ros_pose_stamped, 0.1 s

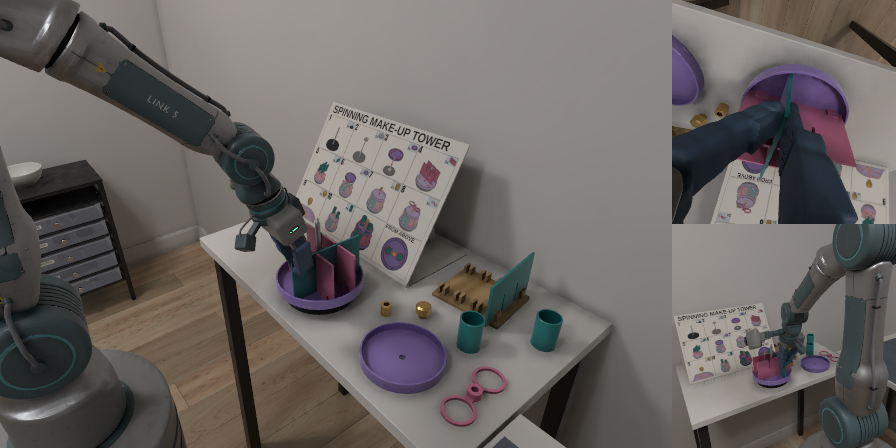R 433 -12 899, 34 1 -94, -3 100 0, 3. Base. Camera 98 -618 1370, 49 72 -49, 82 -57 -2
pose: {position: {x: 0.4332, y: -0.0125, z: 0.8989}, orientation: {x: -0.013, y: 0.985, z: 0.004, w: 0.174}}
gripper: {position: 0.0029}
base: {forward: 0.0000, left: 0.0000, turn_left: 0.000}

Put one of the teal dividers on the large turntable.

pose: {position: {x: 0.4340, y: -0.0125, z: 0.8979}, orientation: {x: -0.012, y: 0.985, z: 0.004, w: 0.175}}
gripper: {position: 0.0129}
base: {forward: 0.0001, left: 0.0001, turn_left: 0.000}
